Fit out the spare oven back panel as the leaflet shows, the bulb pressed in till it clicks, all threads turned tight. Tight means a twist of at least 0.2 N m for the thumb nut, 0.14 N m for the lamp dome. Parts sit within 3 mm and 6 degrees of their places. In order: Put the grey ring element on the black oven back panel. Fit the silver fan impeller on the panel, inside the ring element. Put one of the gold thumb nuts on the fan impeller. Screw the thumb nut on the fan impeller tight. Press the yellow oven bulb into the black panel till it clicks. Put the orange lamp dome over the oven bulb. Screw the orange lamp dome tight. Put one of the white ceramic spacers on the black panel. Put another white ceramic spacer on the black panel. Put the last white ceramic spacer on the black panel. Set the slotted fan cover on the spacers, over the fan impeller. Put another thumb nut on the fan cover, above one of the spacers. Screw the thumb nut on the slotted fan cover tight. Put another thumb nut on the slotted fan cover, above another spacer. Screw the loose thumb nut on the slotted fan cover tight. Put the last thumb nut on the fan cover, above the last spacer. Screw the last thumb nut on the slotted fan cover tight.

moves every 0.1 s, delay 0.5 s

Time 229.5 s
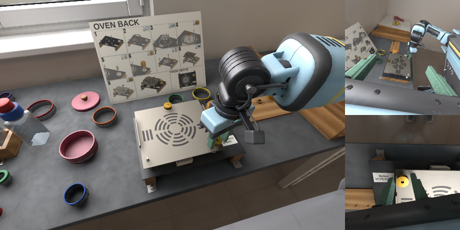C548 R530600310500600500417500444035e606545304 L428520309592532523524500403110e374562248 E486549

R500500500500500500465
hold
hold
hold
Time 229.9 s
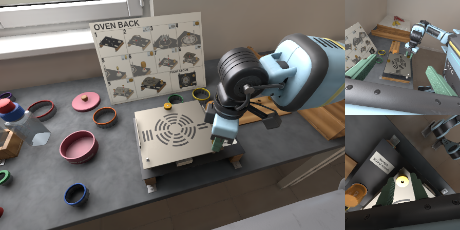C548 R530600311500600499470500405035e606546304 L428520309592532523524500403110e374563248 E486549

R500500500500504500500
R500500500500523500500e500496500
R500500500500543500500
R500500500500552500500
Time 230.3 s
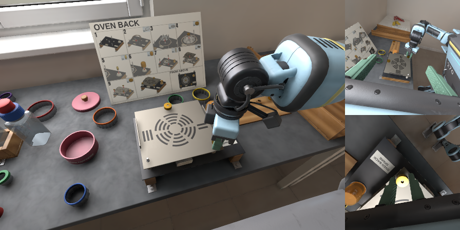C548 R530600311501600500472500404027e606546304 L428520309592532523524500403110e374563248 E486549

R500500500500553499500
R500500500500553499500e501498500
R500500500500554499500
R500500500500554499500
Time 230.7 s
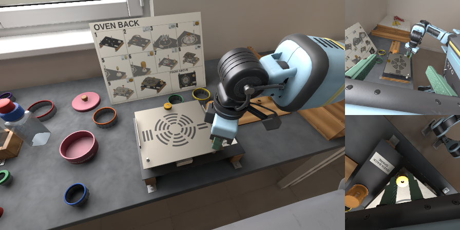C548 R530600311500600500458500409024e606545304 L428520309592532523524500403110e374563248 E486549

R500500500500554499500e501499500
R500500500500554499500
R500500500500554499500
R501500500500553499500e500498500
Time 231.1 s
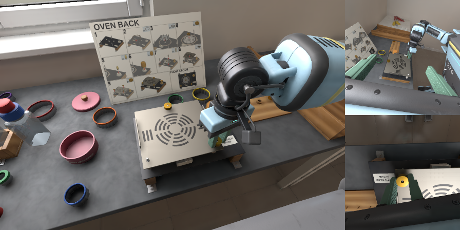C548 R530600311500600499406500467024e606545304 L428520309592532523524500403110e374563248 E486549

R501500500500553498500
R501500500500554498500
R501500500500554499500
R501500500500554499500e498498501
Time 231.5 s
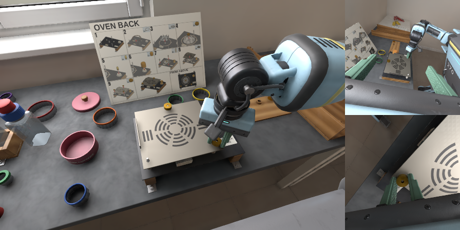C548 R530601311500600499411500546024e606545304 L428520309592532523524500403110e374563248 E486549

R501500500499554499500
R501500499499553499500
R501500499500553499500e500498500
R501500499500554499500
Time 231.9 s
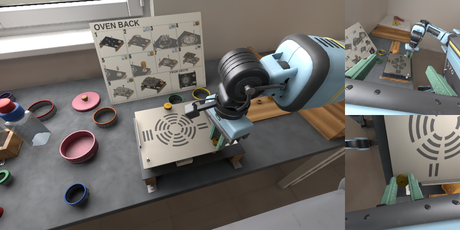C548 R530600311500600500472500596024e606545304 L428520309592532523524500403110e374563248 E486549

R501500499499554499500
R501500499499554499500e500498500
R501500499500554499500
R500500499500554499500
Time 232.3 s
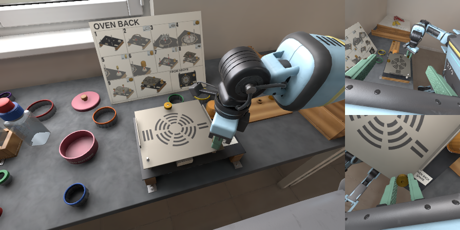C548 R530600311500600500551500586024e606545304 L428519309592532523524500403110e374562248 E486549

R500500499500553499500
R500500499500553499500e499498501
R500500499499554499500
R500500499499554499500
